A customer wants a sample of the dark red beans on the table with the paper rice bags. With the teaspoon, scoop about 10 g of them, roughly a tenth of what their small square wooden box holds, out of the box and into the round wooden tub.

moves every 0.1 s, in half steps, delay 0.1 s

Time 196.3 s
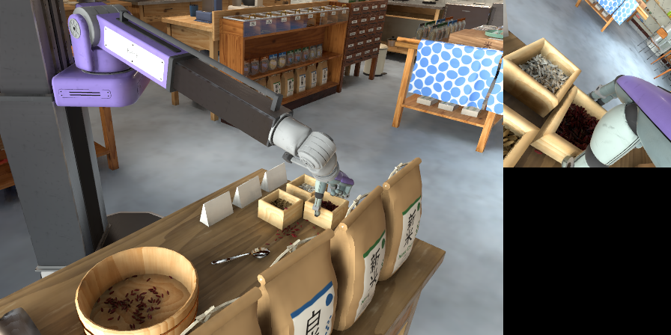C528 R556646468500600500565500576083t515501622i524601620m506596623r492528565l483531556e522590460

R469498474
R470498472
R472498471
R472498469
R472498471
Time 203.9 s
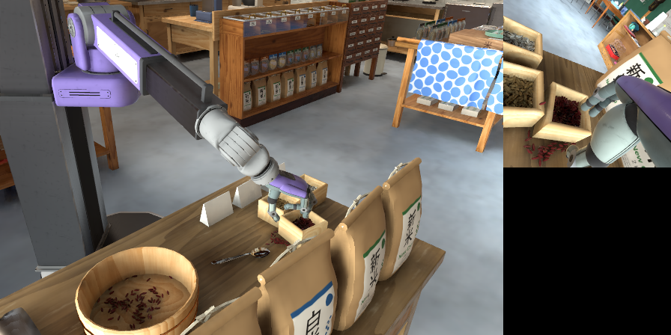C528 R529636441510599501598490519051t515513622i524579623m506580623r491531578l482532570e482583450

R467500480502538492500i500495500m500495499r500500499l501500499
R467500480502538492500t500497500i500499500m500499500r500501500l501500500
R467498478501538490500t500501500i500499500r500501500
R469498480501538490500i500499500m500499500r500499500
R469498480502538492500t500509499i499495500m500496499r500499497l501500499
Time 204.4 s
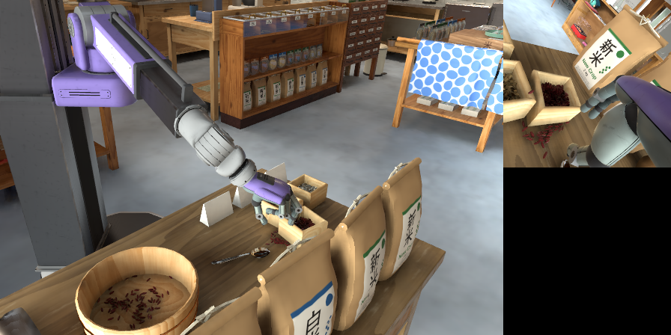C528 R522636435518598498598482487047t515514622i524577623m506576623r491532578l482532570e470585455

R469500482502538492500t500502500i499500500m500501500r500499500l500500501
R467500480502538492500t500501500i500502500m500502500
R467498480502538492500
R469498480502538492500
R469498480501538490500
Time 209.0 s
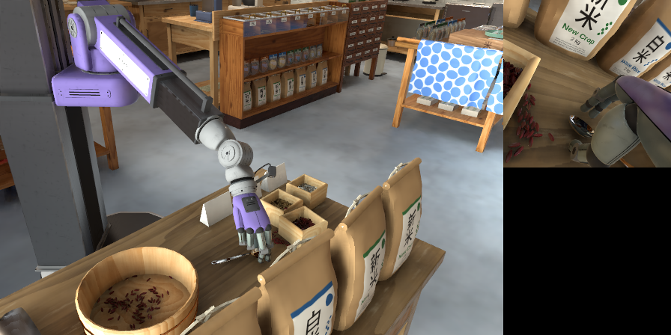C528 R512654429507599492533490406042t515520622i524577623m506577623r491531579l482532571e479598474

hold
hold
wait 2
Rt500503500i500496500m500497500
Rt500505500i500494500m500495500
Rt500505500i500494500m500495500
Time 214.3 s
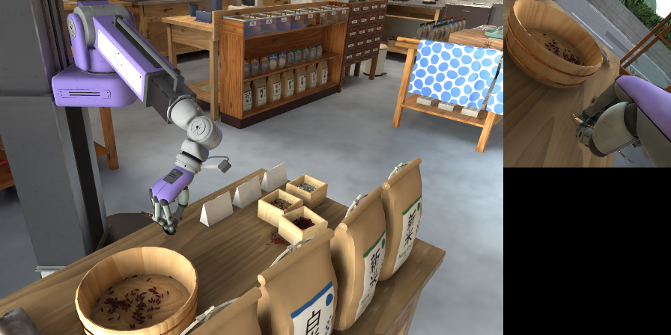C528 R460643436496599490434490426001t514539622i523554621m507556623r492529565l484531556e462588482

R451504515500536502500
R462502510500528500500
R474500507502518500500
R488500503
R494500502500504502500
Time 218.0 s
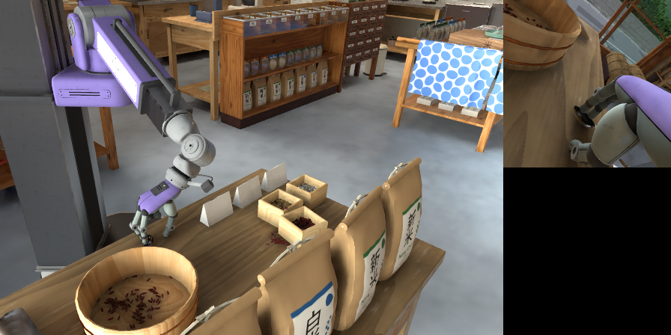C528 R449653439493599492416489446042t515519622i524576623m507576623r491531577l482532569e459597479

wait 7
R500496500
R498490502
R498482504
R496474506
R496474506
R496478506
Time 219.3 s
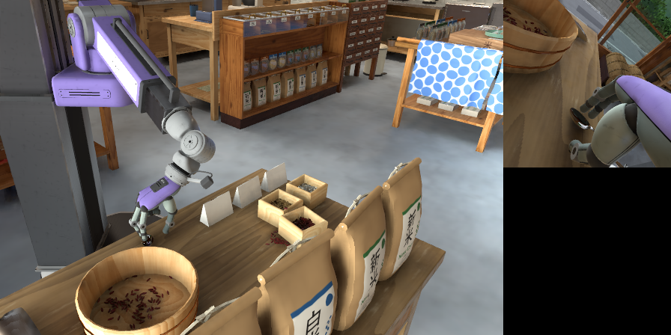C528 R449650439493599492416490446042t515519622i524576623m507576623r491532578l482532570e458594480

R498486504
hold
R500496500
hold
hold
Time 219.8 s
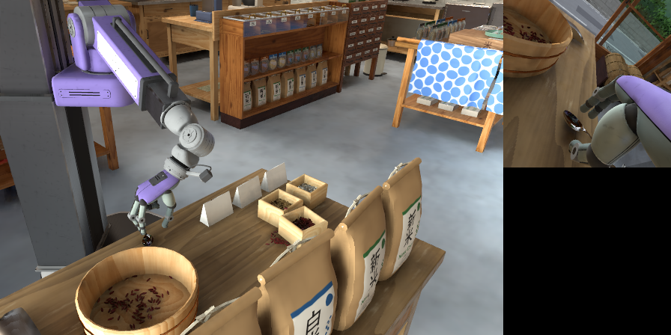C528 R448647440493599492416490446042t515519622i524576623m507576623r491532578l482532570e458592481

R496500500502500496500t500501500i500499500m500498500
R494500498505500490500t500505500i500496500m500495500
R488502499509498481500t500508500i500492500
R486502497513498473500t500504500i500496500m500495500
R482504497514498467500t500504500i500496500m500495500
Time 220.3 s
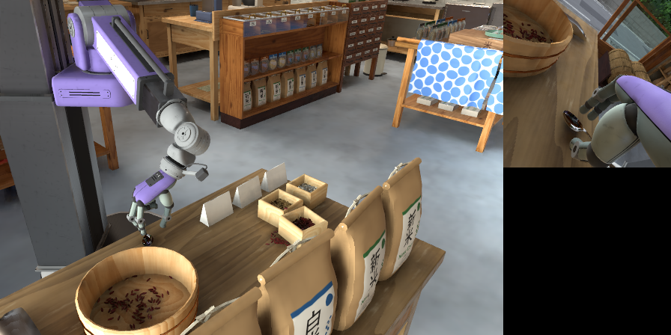C528 R447647440499600495416496446034t515523622i524572623m507572623r491532578l482532570e455590479

R480504497516498465500t500503500i500497500
R476504499516496465500t500504500m500497500
R474502503518496463500t500503499i499499500r500499499
R472502508518496465500t500501500r500500499
R470502510520496465500t500501500m500499500
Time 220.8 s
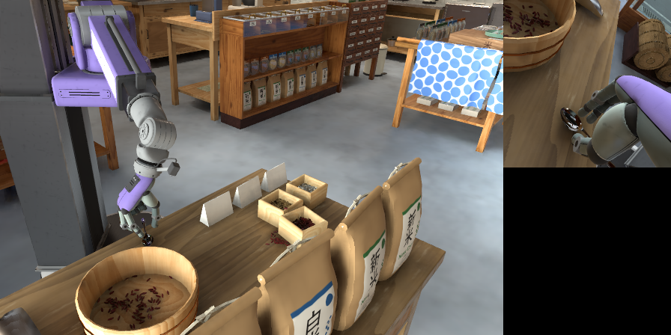C528 R444648440524597507420524445024t515528622i524567623m507566623r491532578l482532570e438585475

R471504512520496465500t500506499i500497500m499497499r500499498l501500499
R471504512520496465500t500501500i501500500m500499500r500499500l500500501
R471506514520496465500t500499500i501500500m500501500
R471506514522496465500t500497501
R471506514520496467500
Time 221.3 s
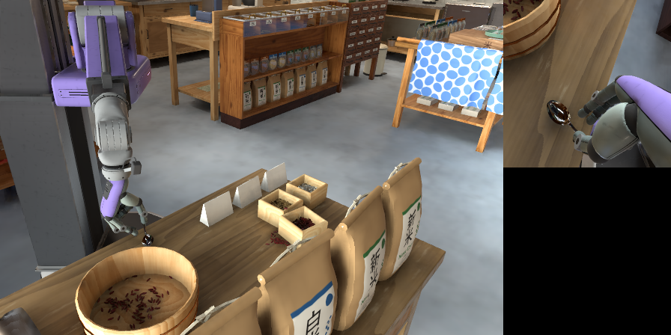C528 R437649443553581525435558450020t515531621i524566623m506565623r492531578l482532570e419585471

R471506512520496467500r500501499
R473506514520496465500
R475510513522494465500
R477512511520494465500
R480518509520494465500
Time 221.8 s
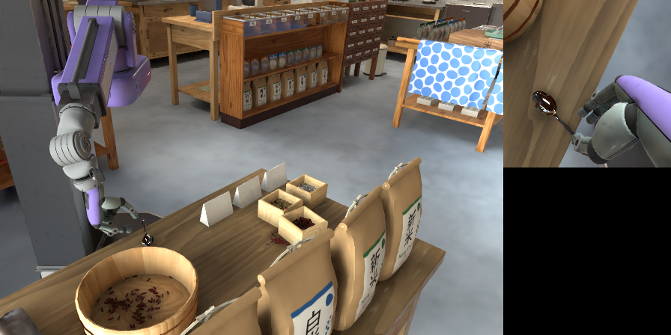C528 R432650447571559537455580459022t515529622i524566623m506566623r492532578l481532571e402590465

R482520509520494465500
R484522507520494467500
R484522507520494467500
R486522509520494467500
R488522509520494467500
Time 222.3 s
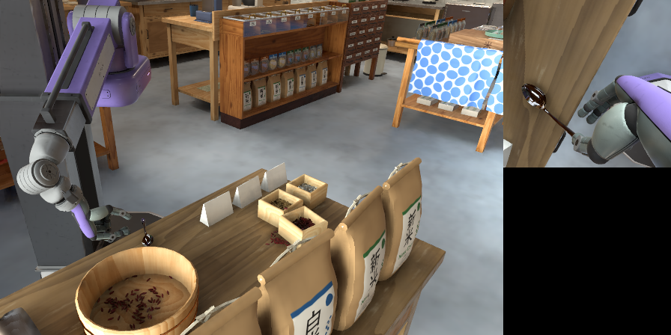C528 R428653449582529549483595473022t515529622i524566623m506566623r492532578l481532571e388604457

R488520507518496471500
R492516504513496477500
R494510504507498486500
R498504502504498494500
R500500502
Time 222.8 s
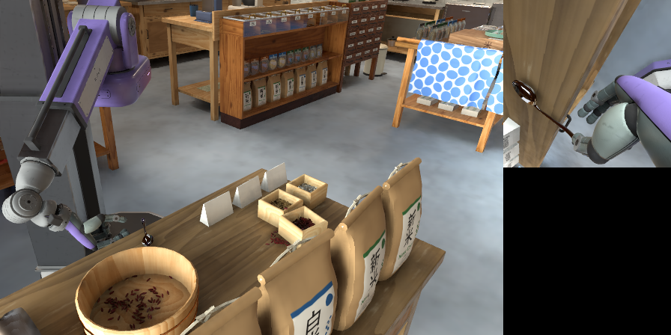C528 R425657451584502554507599486022t515529622i524566623m506566623r492532578l481532571e381617452

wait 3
R502500500
hold
R502502500
R502500502
hold
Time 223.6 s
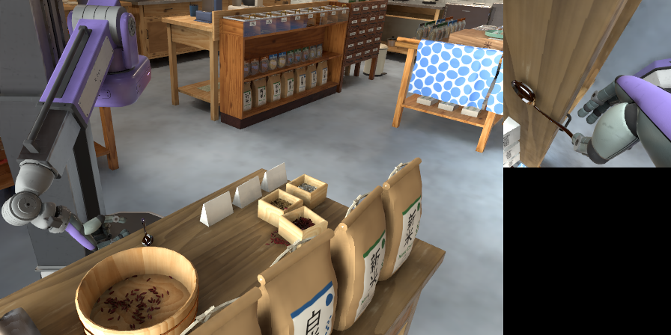C528 R425658451584500555509599487022t515529622i524566623m506566623r492532578l481532571e381618452

hold
hold
R504500504500504500500t500504500i500497500m500497500
R510500507500508500500t500503499i499499500m500499500l501500500
R517502515502516500500t501508498i499497500m500497499r500499498l501500498
R523502519502522502500t500501500i500498500m500498500r500499500l501500500
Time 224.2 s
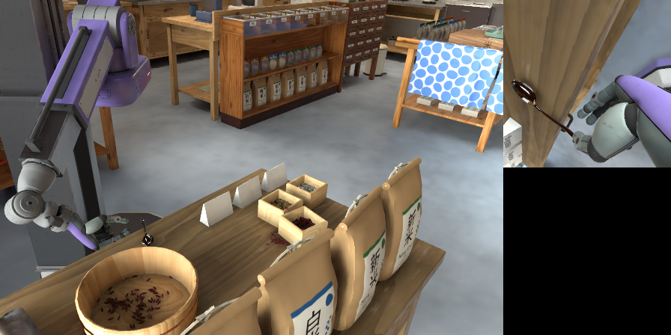C528 R426658452586500552508599487018t515532622i524565623m506564623r492532578l482532571e381618453

R525502521502524502500t500502500m500499500
R527502523502524502500t500506498i500496499m500497499r500499497l501500498
R527502521500518502500t499500500i500499500m500501500r499500500l500501501
R529500516500510502500t499497501m500500501
R523500511500504500500m500501501r500501501
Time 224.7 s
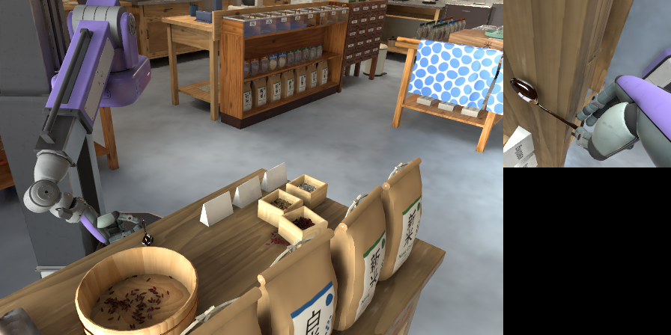C528 R433659456593500536505599487010t515536621i524561623m506562622r491531577l482532569e384618465

R516500507t500497501i500501500
R508498504
R504498502
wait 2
Rt500504500i500496499m500497500
Rt500506500i500494499m500495500
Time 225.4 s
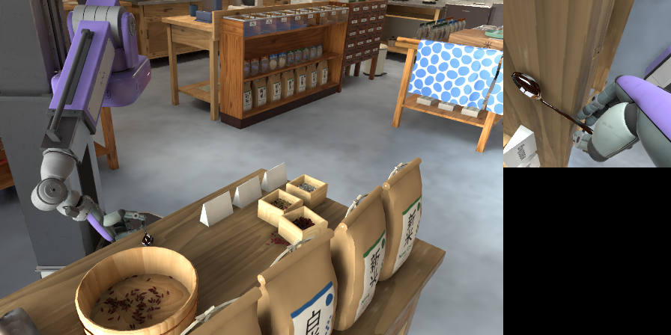C528 R436659457594500535505599488015t515533622i524562623m506563623r492532578l482533571e387617467

Ri500496499m500495500
Rt500505500i500499500m500495500
Rt500504500i500498500m500495500
Rt500504500i500496499m500495500
Ri500495499m500497500
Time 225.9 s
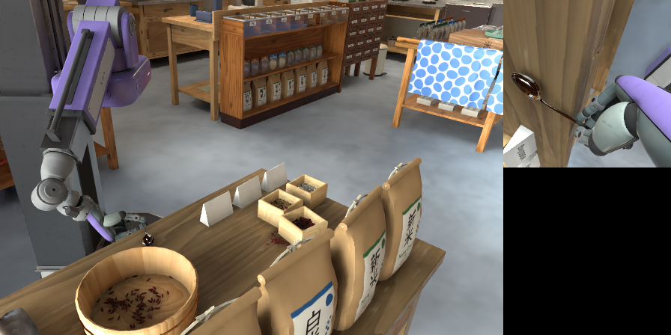C528 R436659457594500535505599488003t515539622i524558622m506556623r492532578l482533571e387617467

Rt500502499i500499500m500498499
Rt501509496i499498499m499495497r500499498l501500499
Rt502516492i498495498m499492495r500499496l501499496
Rt503520490i498492497m499490494l502499496
Rt503519491m499490495r500499496l502499496
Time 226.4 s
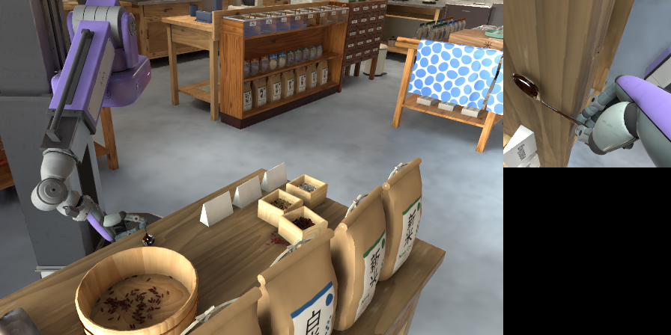C528 R436659457594500535505599487000t515541622i523554621m506554623r492531577l482532569e387617467

Rr500499496l502500496
Rt502518492r500499496l501499496
Rr500499496l501499496
Rr500499496l501499496
hold
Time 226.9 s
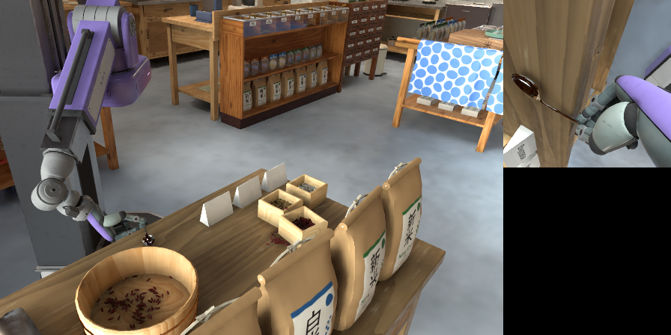C528 R436659457594500535505599487000t515542621i523554621m506554623r492530572l483531563e387617467

Rm499489495r500499496l500500498
R500488500
R502474500r500500496l500501498
R504448498500500502500
R510426495
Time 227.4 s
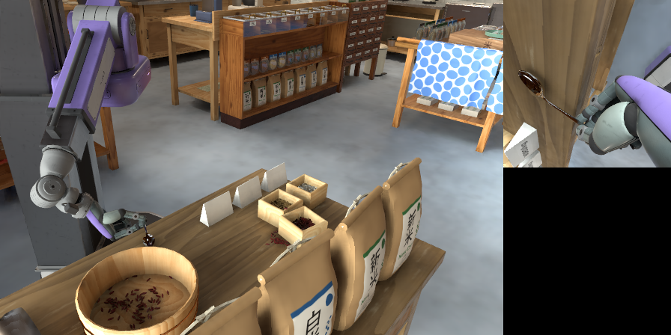C528 R436655457594500535505599487000t515542622i523554621m505553623r492529566l483531558e387616467

R524414493498496508500i498491497m500492496r500500497
R540416490495494514500
R558426491491488523500
R566440492487486527500
R572454494488484531500
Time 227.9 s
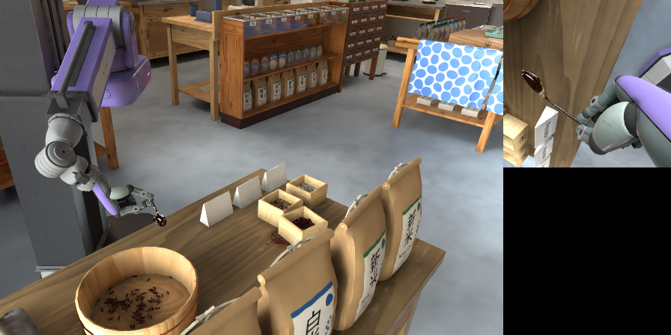C528 R444637455591513540493598484000t515542622i523555621m505553622r492529564l483531557e395596466

R572462494488484533500
R572472494488484533500
R572480494486484533500
R574488494486484533500
R574492496486484533500
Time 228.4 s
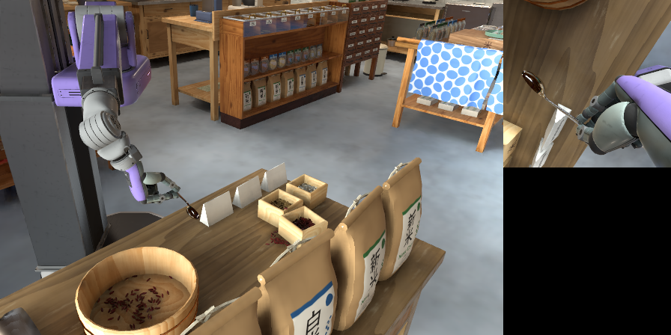C528 R461631454577542549469590470000t515542622i523555621m505553622r492529564l483531557e419580464

R572496496488484531500
R574494496488484533500
R574494496488484533500t501517492
R574496498486484533500
R574500498486484533500
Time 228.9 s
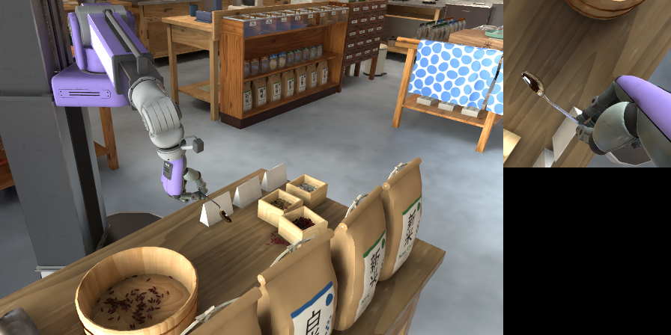C528 R478631453554566552451575456000t515542622i523555621m505553622r492529564l483531557e446573463

R574504498488484535500
R576512498488484535500
R574520498488484533500
R570524498488484531500
R564524499488486529500
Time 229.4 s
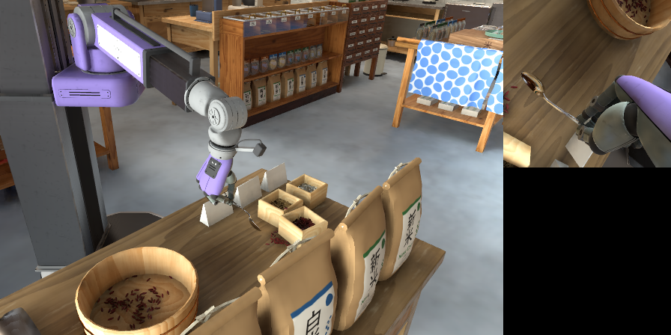C528 R495634452526583550440554442000t515542622i523554621m505553622r492529564l483531557e476573464

R548518499491488521500
R528510500495492512500
R512504501
R504500500498500502500
hold
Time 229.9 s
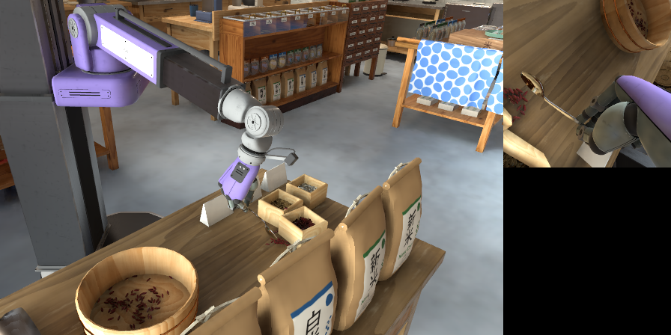C528 R503638452511588547438542434000t515542622i523554621m505553622r492529564l483531557e494577466

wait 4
R496498500t500517492m500493496
hold
hold
hold
R494502500
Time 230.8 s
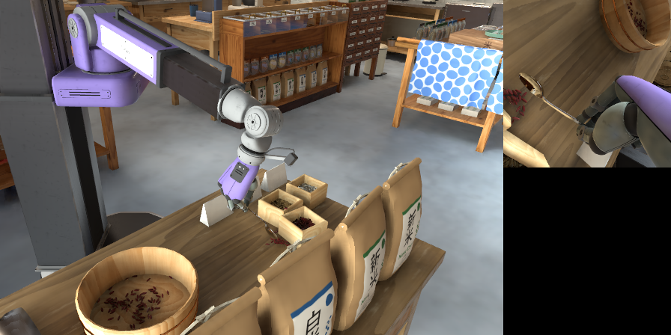C528 R502638451511588546437542434000t514542622i523554621m506553622r492529564l483531557e493577466

R490506499500498502500
R484512497
R480516497
R480516497502500500500
R482516497
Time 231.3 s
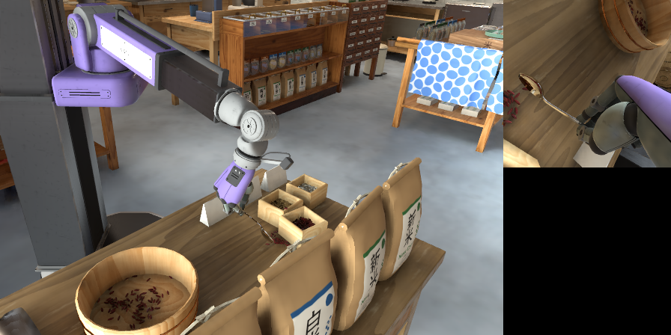C528 R499641451510588547437542434000t514542622i523554621m506553622r492529564l483531557e492579465

R488516499
R494516500500500502500
R500514502
R502512502
R500508502
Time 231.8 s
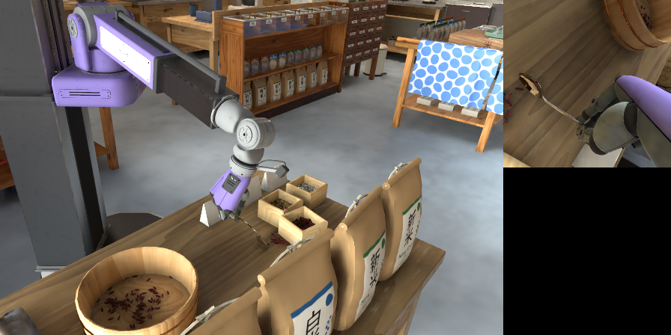C528 R497645451509588548437542435000t514542622i523554621m506553622r492529564l483531557e490583464

R500504500
R500502500
hold
hold
R498498502i498490497
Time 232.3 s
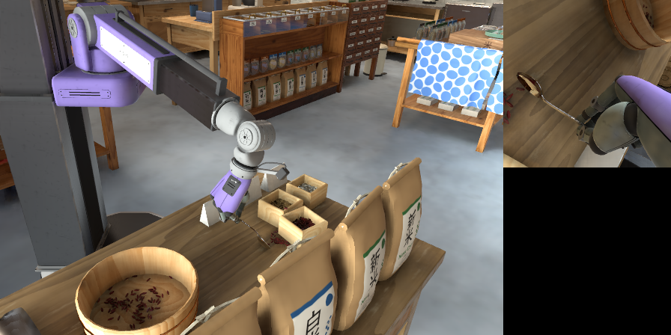C528 R498646451509588547437542434000t514542621i523554621m506553622r492529564l483531557e490584464

hold
hold
hold
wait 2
R502498502
R506498506
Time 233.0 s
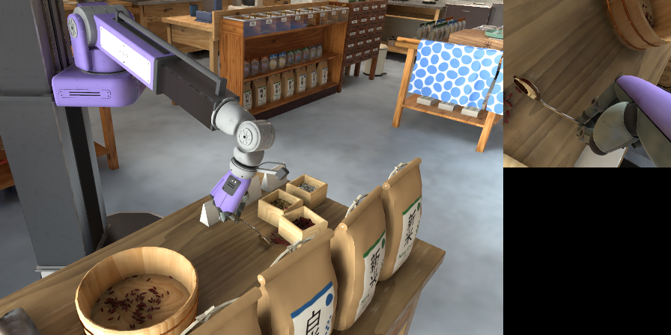C528 R497646451509588548437542434000t514541622i522553621m506553622r492529564l483531557e490584464

R513498509
R515500511
R517500513500498498500
R517500513
R517498511
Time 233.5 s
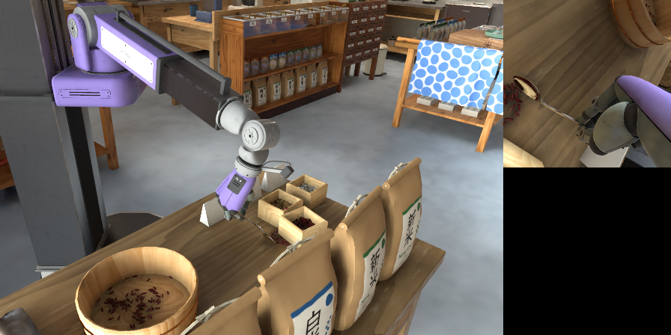C528 R501646453509588548438542434000t514541622i522553621m506553622r492529564l483531557e492584466

R517498511
R515498511
R515498513
R515498511
R515498511
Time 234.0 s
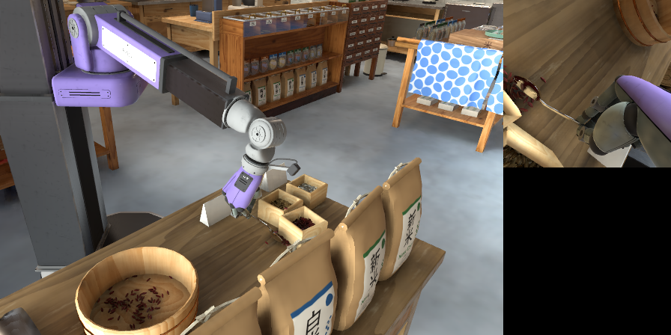C528 R504646455509588548438542434000t514541622i522553621m506553622r492529564l483531557e496584468

R513500509
R513500509500500498500
R510500507502500496500
R508498506504500494500
R502500500511498489500
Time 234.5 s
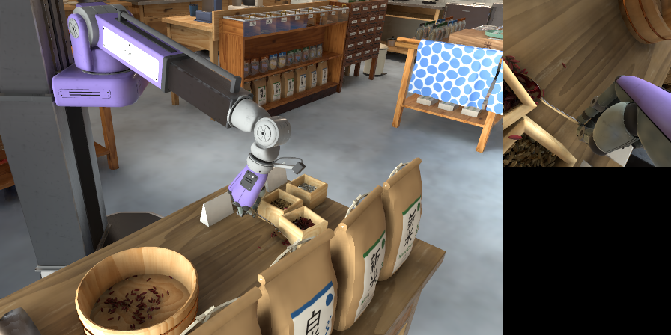C528 R508646458510587548439544434000t514541622i522553621m506553622r492529564l483531557e498584470

R496500496517498485500
R489500491521496479500
R485498489523496477500
R485496489525496475500
R485496487525496477500
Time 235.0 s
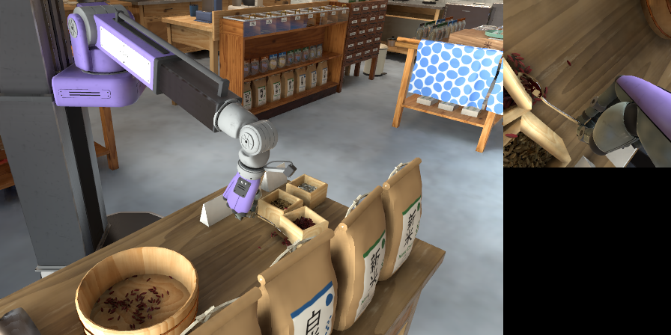C528 R507646457521576561448562441000t514541622i522553621m506553622r492529564l483531557e491584463

R485494487525494477500m500493497
R487492487525494477500
R489488489523492477500
R489486487523492479500
R487484487523492481500
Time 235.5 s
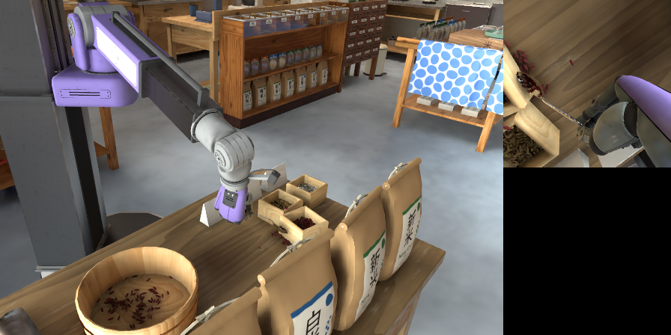C528 R504644454530557576465581453000t514541622i522553621m506553623r492529564l483531557e481586451

R489482487523490483500
R491480486519490483500
R491480486517490485500
R491478488515490487500
R493478490513492489500
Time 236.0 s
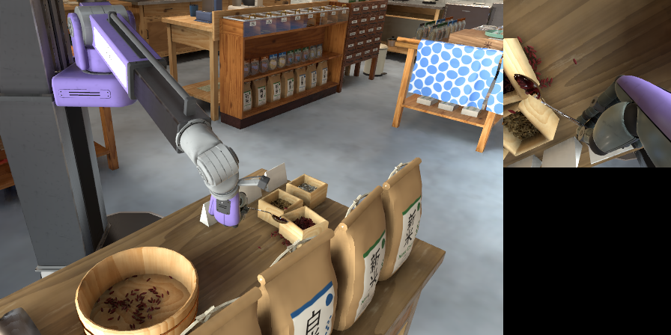C528 R502639451531539587480592466000t514541622i522553621m506553623r492529564l483531557e475588440

R496482492510494491500
R496488496508496494500
hold
hold
hold
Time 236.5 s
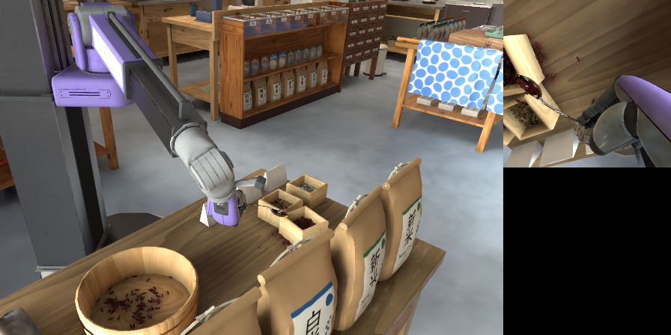C528 R501636450529532590486595471000t514541622i522553621m506553623r492529564l483531557e473587434

hold
hold
R502498502
Rt502517492i499492497
hold
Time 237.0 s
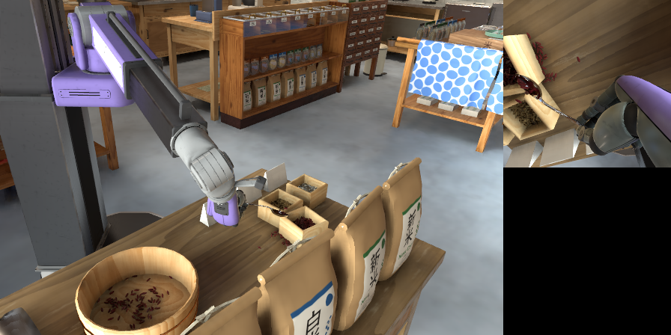C528 R501636450529532590486595471000t514541622i522553621m506553623r492529564l483531557e474588434

hold
R504498506496504502500
R513496511490510505500
R525492523482518507500
R534490528479522511500
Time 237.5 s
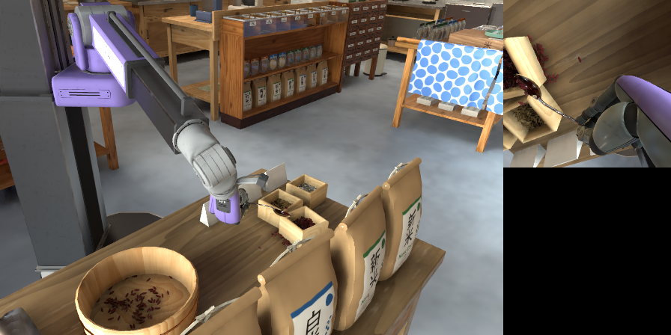C528 R503635451532536588483593468000t514541622i523553621m506553623r492529564l483531557e474586437

R538490532475524515500
R538490530473522518500
R535490526471518522500
R529492520471512526500
R527492517469508528500
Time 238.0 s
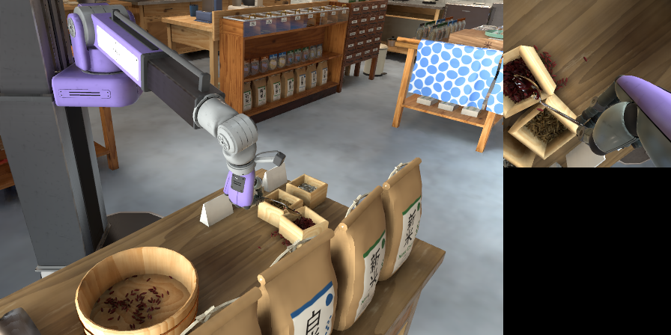C528 R512634457539559571463581454000t514541622i523553621m506553623r492529564l483531557e482579453

R525490517469506528500
R525490517471506528500
R525492517471506528500
R527494517471506528500
R525494519471504528500t503518492
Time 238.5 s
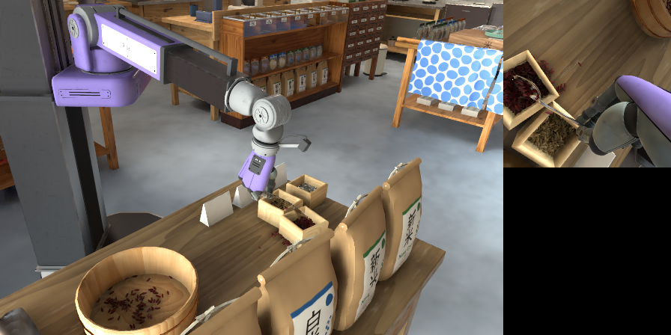C528 R517634460527580554446559440000t514541622i523553621m506553623r492529564l483531557e497573468

R525494517474504529500
R523494517474502529500
R523496515474502531500
R519498515474500531500
R521498515476500533500
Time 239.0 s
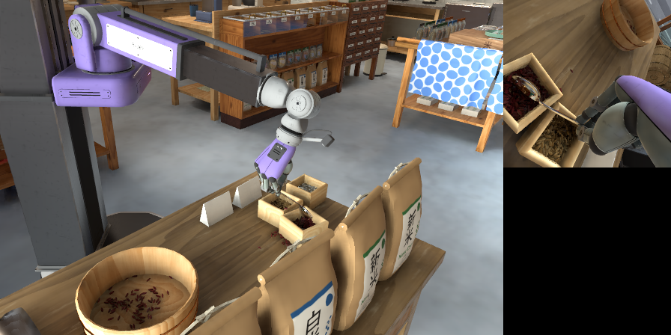C528 R523633463504595531432526431000t514541622i523553621m506553623r492529564l483531557e514574481

R519498515476500533500
R519500515476500533500
R517500513478500529500
R506494508487500519500
R492488496498500506500
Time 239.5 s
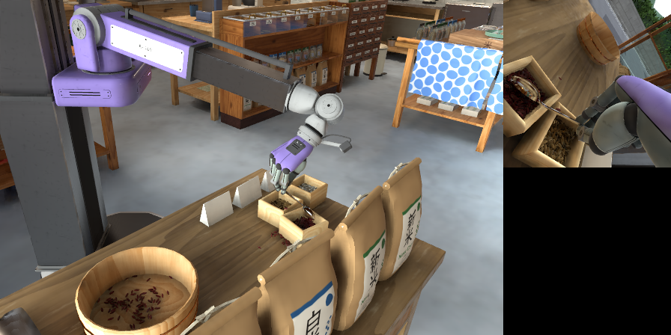C528 R527633466479597512429494429000t514541622i523553621m506553623r492529564l483531557e531580492

R471480488512500491500
R457476478521500481500
R443478475529500474500
R433488476531500472500
R425496478529500472500
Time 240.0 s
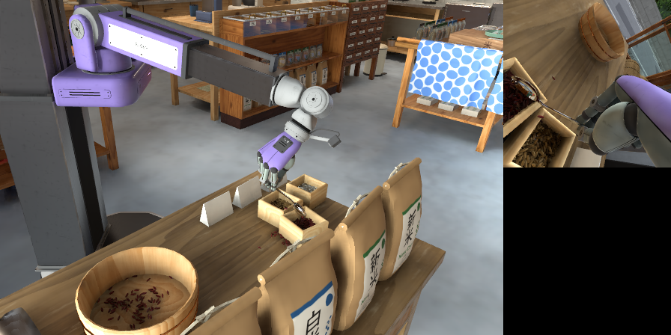C528 R518629462489596526430511430000t514541622i523553621m506553623r492529564l483531557e522574486

R423506480527498473500
R431526488523498479500
R446542495515500485500
R460550502509500489500
R468550504508500492500
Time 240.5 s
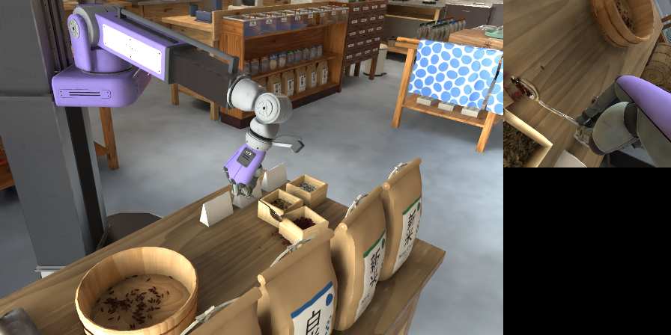C528 R503634460506590543435536434000t514541622i523553621m506553623r492529564l483531557e498574475

R474548503506500494500
R480542503504500496500
R492532502
R502522502
R512512503
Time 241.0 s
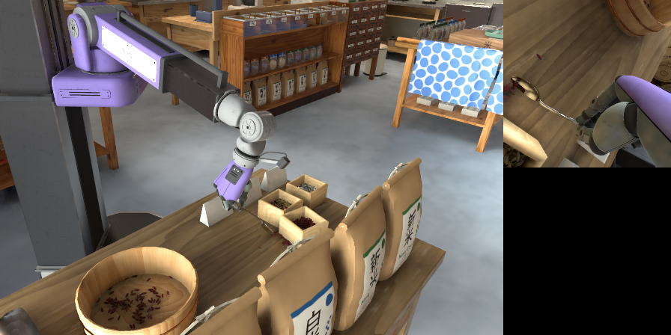C528 R499645460510588547436542435000t514541622i523553621m506553623r492529564l483531557e490582473

R516504503
R518498503
R518498503
R512498503
hold
